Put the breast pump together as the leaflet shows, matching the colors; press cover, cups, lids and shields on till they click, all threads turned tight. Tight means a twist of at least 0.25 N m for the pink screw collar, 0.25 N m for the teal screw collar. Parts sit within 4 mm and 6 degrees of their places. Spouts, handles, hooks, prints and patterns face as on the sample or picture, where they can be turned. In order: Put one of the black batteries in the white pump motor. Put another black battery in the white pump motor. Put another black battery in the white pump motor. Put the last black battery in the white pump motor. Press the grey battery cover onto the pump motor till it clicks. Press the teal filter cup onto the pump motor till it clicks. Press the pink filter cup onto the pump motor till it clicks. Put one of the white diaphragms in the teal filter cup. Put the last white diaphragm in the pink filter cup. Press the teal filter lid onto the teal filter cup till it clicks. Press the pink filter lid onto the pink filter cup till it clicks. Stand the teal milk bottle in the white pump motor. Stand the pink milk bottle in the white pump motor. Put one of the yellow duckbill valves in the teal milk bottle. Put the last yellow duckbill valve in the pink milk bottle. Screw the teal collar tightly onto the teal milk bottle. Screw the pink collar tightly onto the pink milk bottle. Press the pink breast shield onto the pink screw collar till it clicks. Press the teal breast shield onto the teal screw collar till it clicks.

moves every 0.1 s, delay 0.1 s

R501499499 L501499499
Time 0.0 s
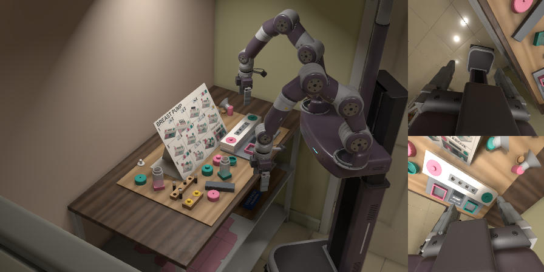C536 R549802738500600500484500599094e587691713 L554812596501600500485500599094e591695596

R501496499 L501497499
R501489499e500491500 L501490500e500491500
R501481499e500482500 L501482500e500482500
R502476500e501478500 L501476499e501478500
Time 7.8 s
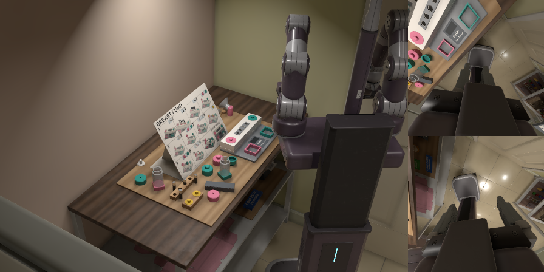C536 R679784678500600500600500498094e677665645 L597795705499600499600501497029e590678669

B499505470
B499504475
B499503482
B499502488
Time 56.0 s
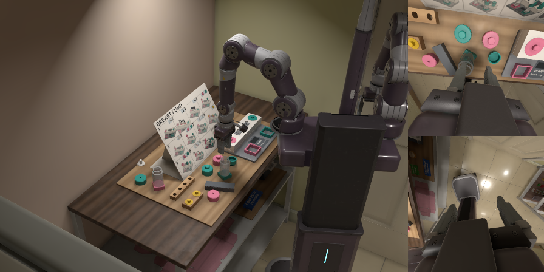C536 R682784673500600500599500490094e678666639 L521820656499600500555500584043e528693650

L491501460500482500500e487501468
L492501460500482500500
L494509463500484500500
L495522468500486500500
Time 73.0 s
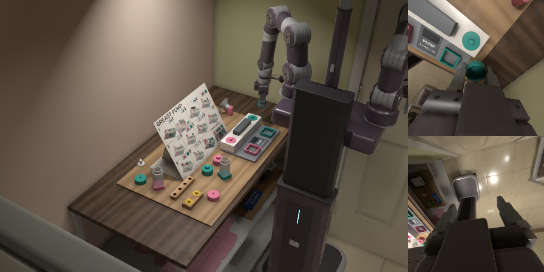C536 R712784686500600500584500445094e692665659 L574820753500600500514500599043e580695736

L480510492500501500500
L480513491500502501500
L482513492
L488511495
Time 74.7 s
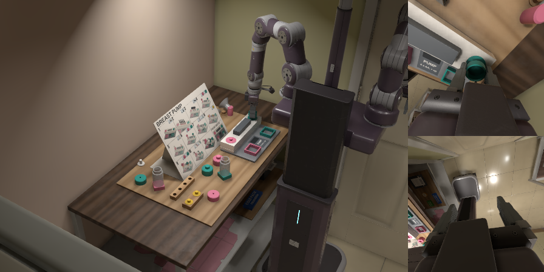C536 R712784686500600500584500445094e692665659 L563832749500600500518500598043e570706738

L500508499
L500510499
Le499510501
L500511499
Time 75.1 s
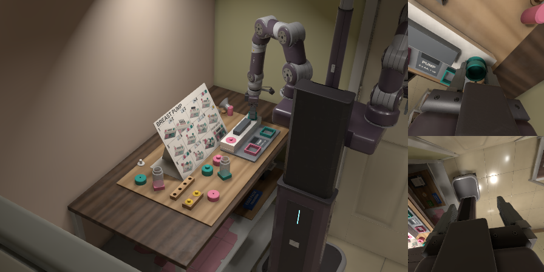C536 R712784685500600500584500445094e692665659 L563833749500600500518500598043e570707738

hold
hold
L500507499
L500504499
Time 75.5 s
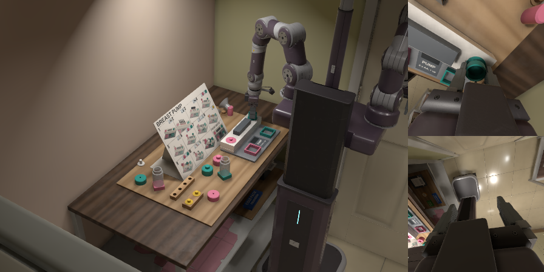C536 R712784685500600500583500445094e692665659 L563833749500600500518500598043e570707738

L500502499
L500500499499500500511
hold
hold
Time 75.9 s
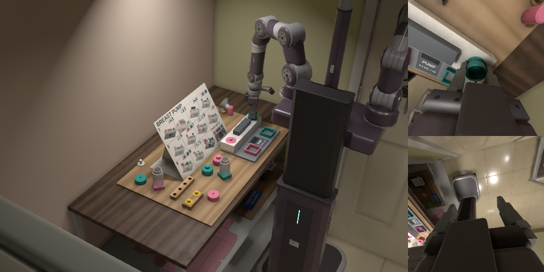C536 R712784686500600500584500445094e692665658 L563833749500600500518500598054e570707738

hold
L501497499
L501491499
L499483500
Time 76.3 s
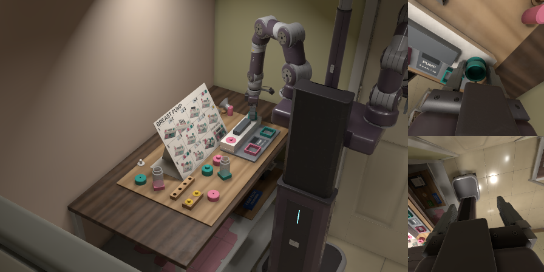C536 R712784686500600500584500445094e692665658 L563832749500600499518501598054e571706738

L494478503
L486477509
L472484518
L461493526
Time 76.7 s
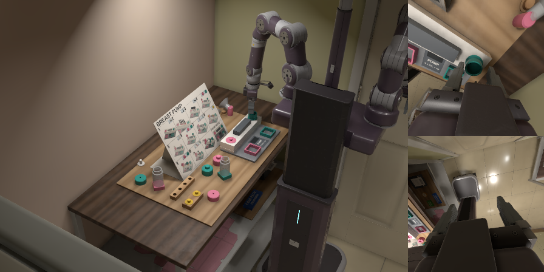C536 R712784686500600500584500445094e692665658 L559823753500600500518500598054e569700735

L456498530
L455499531500500501506
L456499530
L456498530501499501500
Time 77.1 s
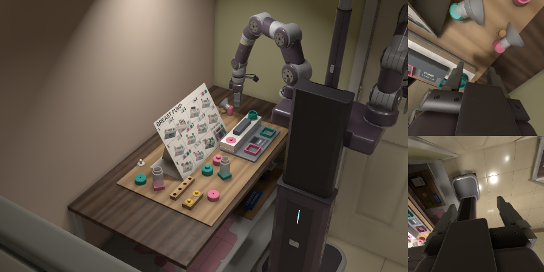C536 R712784686500600500583500445094e692665658 L539823766500600499518501598060e561706739

L456500530
L457505530
L458513528
L461521526
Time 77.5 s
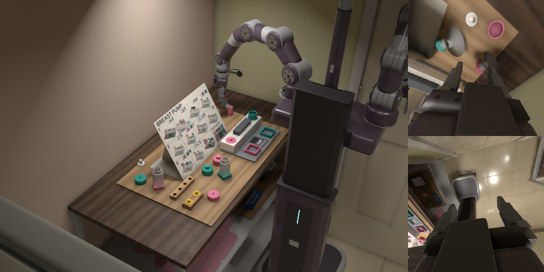C536 R712784686500600500583500445094e692665658 L520824780501600499517501599060e551720744

L468525522
L475524518
L485520511
L493514505
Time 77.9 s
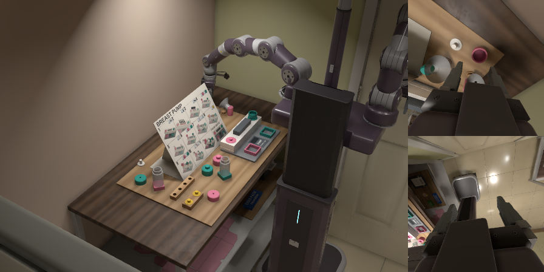C536 R712784686500600500583500445094e692665658 L507836789501600499517501599060e546740747

L497507502
hold
hold
hold
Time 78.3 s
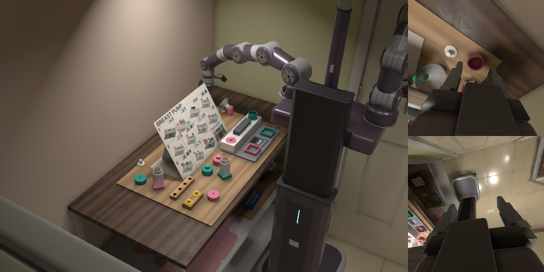C536 R712784686500600500583500445094e692665658 L506838790500600499517501599060e546743747

L501506499
L501513499501500500500
L501517499
L501517499
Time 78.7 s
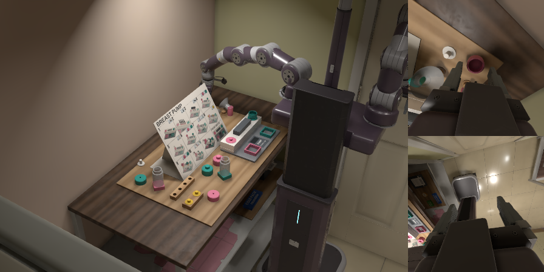C536 R712784686500600500584500445094e692665658 L506843790500600500517500599060e546748747

L501515499
Re500500501 L501511499e499510501
L500505499
hold
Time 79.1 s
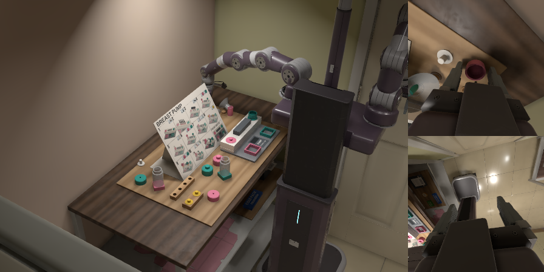C536 R712784686500600500583500445094e692665658 L506848790500600500517500599060e546752747

L500499499
L501499499500501500460
L501499499500501500460
L501499499500500500460
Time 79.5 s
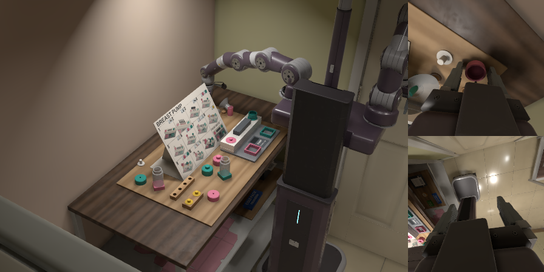C536 R712784686500600500583500445094e692665658 L506848790500600500518500598044e546753747

L501499499500500500490
L501499499500500500490
L501499499500500500490
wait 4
L501491499
L501482498
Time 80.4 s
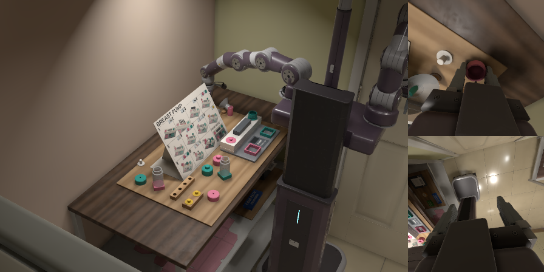C536 R712784686500600500583500445094e692665658 L506847790500600500517500598044e546751747

L505472494
L510465488
L515459483
L519458477
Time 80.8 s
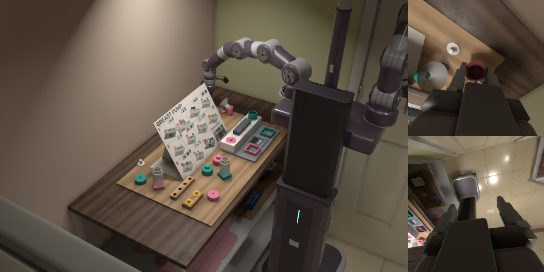C536 R712784686500600500583500445094e692665659 L510833786499600501517499598044e547731746

L522464469
L524471462
L524479458
L523485455
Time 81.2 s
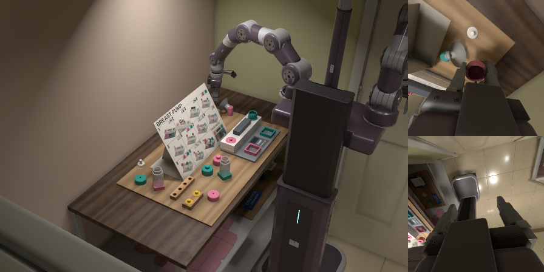C536 R712784686500600500584500445094e692665659 L519821771499600501517499598044e551709739

L520489452
L518492450
L516495449
L514497448
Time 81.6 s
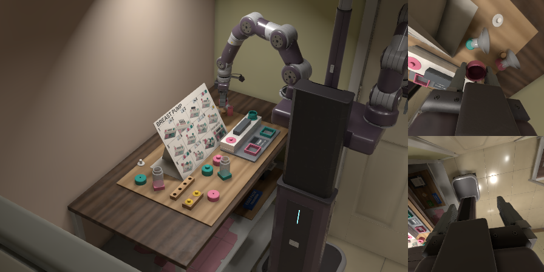C536 R712784686500600500583500445094e692665659 L528817747500600501518499598044e554699728

L511501448
L509504448
L508506448
L506507448
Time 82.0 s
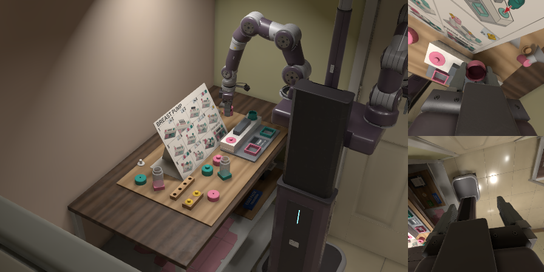C536 R712784686500600500584500445094e692665659 L531819727500600501518499598044e552695716

L505508447
L504509449
L502511456
L502514466
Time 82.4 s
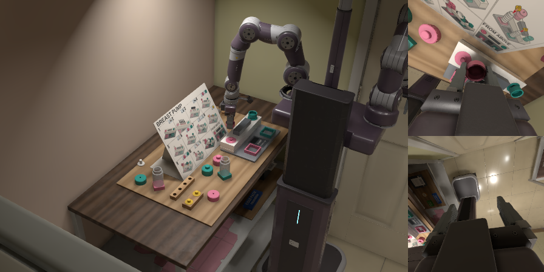C536 R712784686500600500583500445094e692665659 L532824705501600501517499598044e548697702

L501515479
L500513490
L501507496
hold
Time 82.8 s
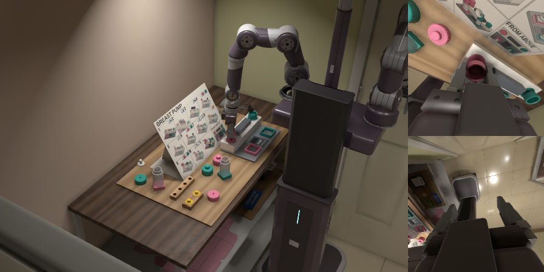C536 R712784686500600500583500445094e692665658 L532828701500600501518499598044e545702699

hold
L502502500
Re500500501 L503505501e500505502
Re500500502 L503506501e501507502
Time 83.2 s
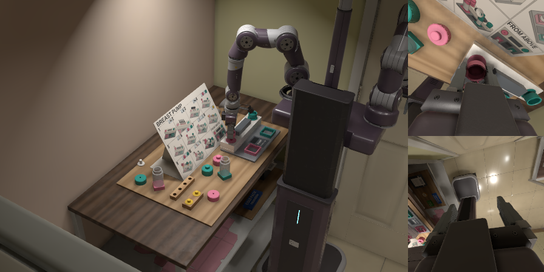C536 R712784686500600500584500445094e692665659 L533829701500600500518499598044e545703699

Re500500502 L502506501e502507502
Re500500501 L501506501e502507501
Re500500501 L501506500e501507501
Re500500501 L501506499e501507500
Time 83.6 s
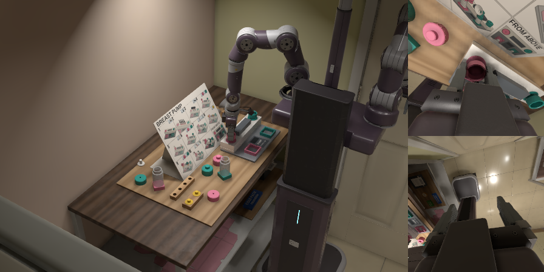C536 R712784686500600500584500445094e693665659 L533833701500600500518499598044e545706699

Re500500501 L501506499e501507500
Re500500501 L501509500e500510501
Re500500501 L501512500499500500500e499512501
L501513500
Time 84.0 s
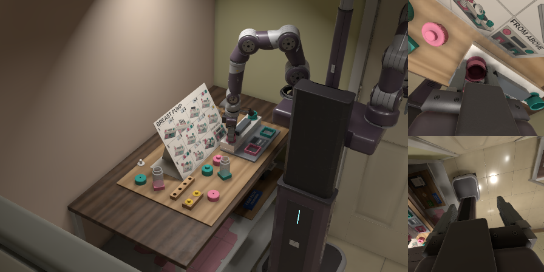C536 R712784685500600500583500445094e693665659 L533833701500600500518500598044e547707699

hold
hold
L501508500
L501505500
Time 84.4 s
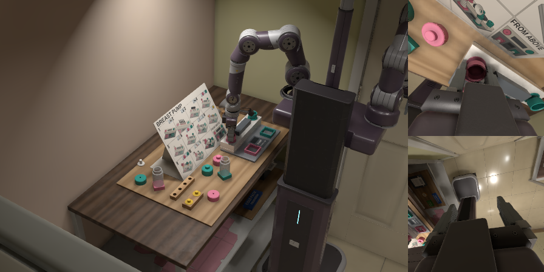C536 R712784685500600500583500445094e693665659 L533833701500600500517500598044e547707699

L501502500
L501500499500500500510
hold
hold
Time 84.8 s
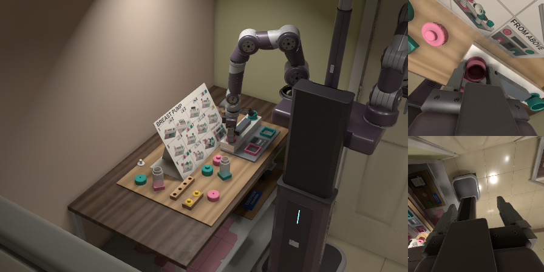C536 R712784686500600500584500445094e693665659 L533833701500600500517500598054e547707699

L501499500
L501497500
L501491500
L501485501
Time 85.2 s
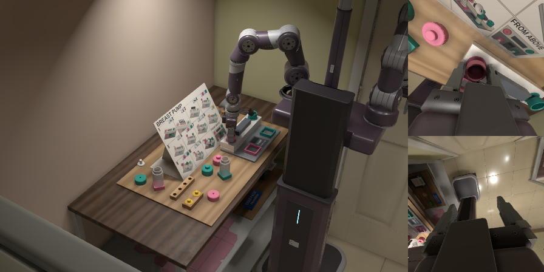C536 R712784686500600500583500445094e693665659 L533831701500600500517500598054e548706699

L502480506
L502478515499501500500
L502485530499503500500
L503494544500505499500
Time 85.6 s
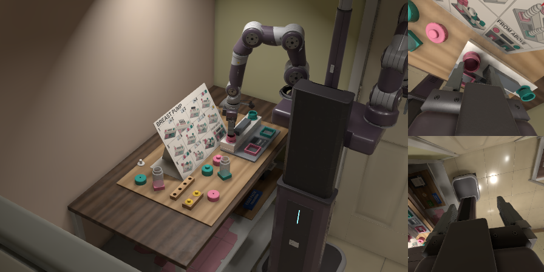C536 R712784685500600500584500445094e693665659 L533824708499600499519501598054e552699704

L502499551501505499500
L501500553501505500474
L500499552501506500500
L499499552501506500500
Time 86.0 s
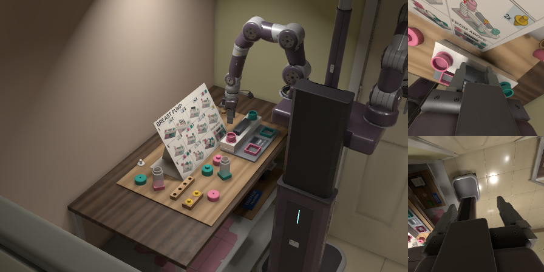C536 R712784686500600500583500445094e693665659 L534823731500600499528502596028e555700718

L498499551501505500500
L496499551501505499500
L492499551502505499500
L488499550502505500500
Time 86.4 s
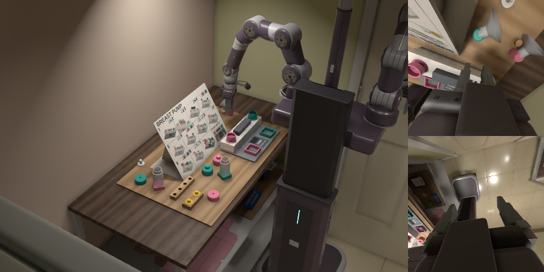C536 R712784686500600500583500445094e693665659 L532823753500600499535501594028e557705730

L482499547501506500500
L475500543501506500500
L466502535501505500500
L459505525501505500500
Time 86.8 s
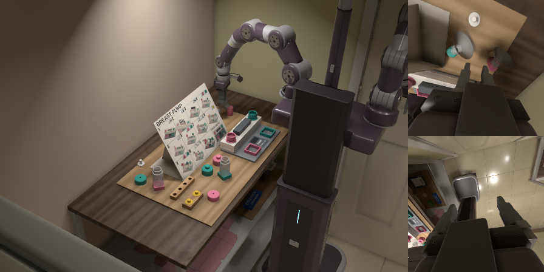C536 R712784686500600500583500445094e693665659 L518824773500600498543501590028e553714739

L456512511501505500500
L458520500501505501500
L468526494501504501500
L480528492
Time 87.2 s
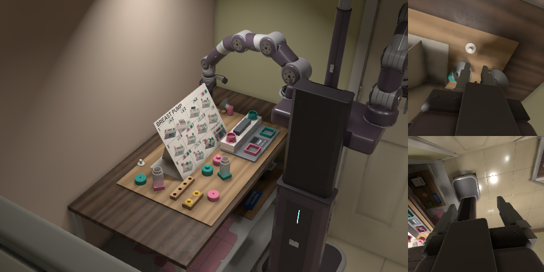C536 R712784686500600500583500445094e693665659 L504831774501600499548501588028e544729740

L489523494501501501500
L495516497
L499508498
hold
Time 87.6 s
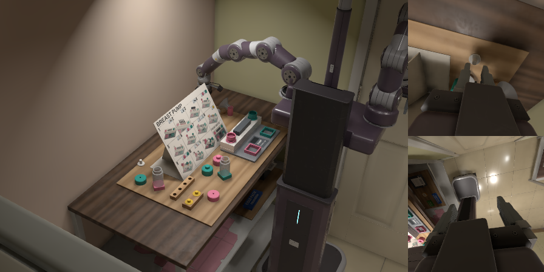C536 R712784686500600500583500445094e693665659 L501839773500600499549501587028e542736739

hold
hold
L500504499501501500500
L499508498
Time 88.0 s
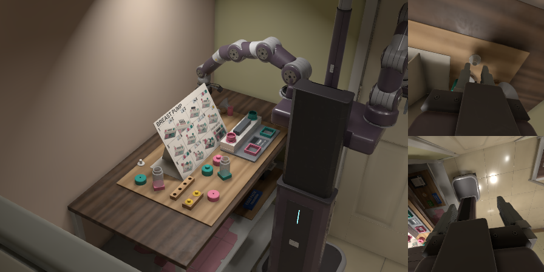C536 R712784686500600500584500445094e693665659 L501840773500600500550500587028e541737739

L499512498
L499512499
L500511498
L500508499
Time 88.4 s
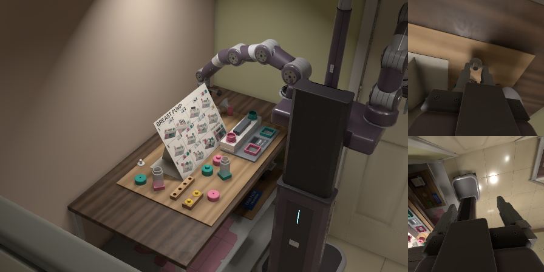C536 R712784686500600500584500445094e693665659 L500845772500600500550500587028e541742739

hold
L501500499
L501499499501500500482
hold
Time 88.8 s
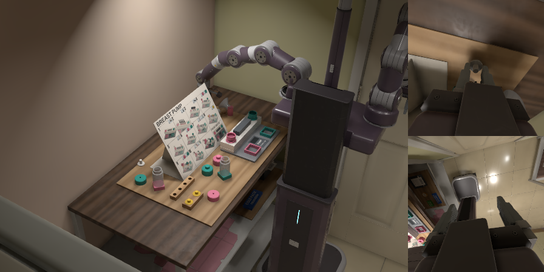C536 R712784686500600500583500445094e693665659 L500847772500600501550499587028e541743739

hold
hold
hold
hold
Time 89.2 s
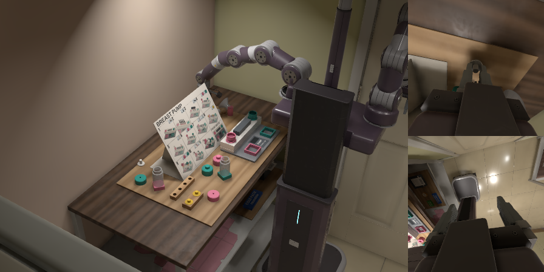C536 R712784686500600500584500445094e693665659 L500847772500600501550499587012e541743739

hold
hold
L501491499
L501482499
L501471499
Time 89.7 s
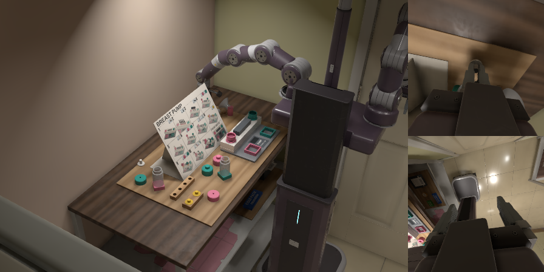C536 R712784686500600500584500445094e693665659 L500843772500600501550499587012e541740739

L501462499
L501453499
L501449498
L501447498
